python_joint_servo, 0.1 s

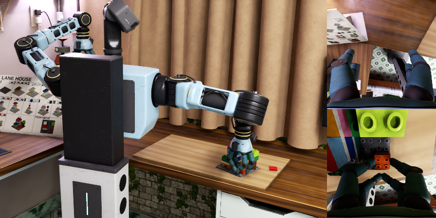R joints 89 114 -113 129 -104 70 -45, 268 -433 786, 2 2 -100, -47 -88 -2, 25, tips 19 -18 130, 19 23 131, -19 6 127, -19 -4 127. L joints 127 62 -101 90 108 -111 120, 451 351 1106, 0 0 -100, 0 -100 0, 112, tips 19 66 131, 19 -66 131, -19 -66 131, -19 66 131. Torso joints 632. Base. Camera -1283 -651 1453, 91 32 -27, 33 -94 1
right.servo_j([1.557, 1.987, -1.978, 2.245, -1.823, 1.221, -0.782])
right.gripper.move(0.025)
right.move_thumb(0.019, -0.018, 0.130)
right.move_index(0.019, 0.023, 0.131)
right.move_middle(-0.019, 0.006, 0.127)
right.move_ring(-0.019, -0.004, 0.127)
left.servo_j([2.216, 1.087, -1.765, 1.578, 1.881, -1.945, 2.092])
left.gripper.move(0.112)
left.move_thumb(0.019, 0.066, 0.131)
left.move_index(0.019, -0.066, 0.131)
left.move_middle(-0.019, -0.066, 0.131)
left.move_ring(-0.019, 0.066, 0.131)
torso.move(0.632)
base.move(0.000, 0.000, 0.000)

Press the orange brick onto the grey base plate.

right.servo_j([1.547, 1.965, -2.003, 2.222, -1.831, 1.190, -0.779])
right.gripper.move(0.010)
right.move_thumb(0.019, 0.005, 0.120)
right.move_index(0.019, -0.016, 0.110)
right.move_middle(-0.019, -0.016, 0.113)
right.move_ring(-0.019, 0.017, 0.112)
left.servo_j([2.214, 1.079, -1.766, 1.571, 1.881, -1.945, 2.092])
